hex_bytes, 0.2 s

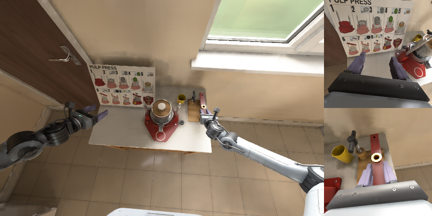R 284 725 298, 5 61 79, 100 0 -6, 31. L -330 563 239, 32 61 72, 91 0 -40, 70. Base. Head 4 66. Camera 801, 0 91 41, 100 0 0

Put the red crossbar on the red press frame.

9DC79868F892804791FFF80080080080080080041A800800800800800
